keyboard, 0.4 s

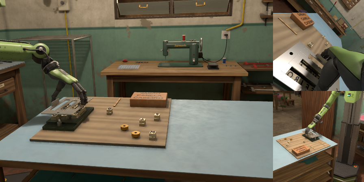R -280 324 1008, -1 99 -16, 99 -1 -15, 96, tips 16 -23 117, 21 113 120, 4 111 123, -12 111 120. Base. Camera 407, -1 27 96, 100 3 0

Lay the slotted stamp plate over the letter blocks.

> f9 s1
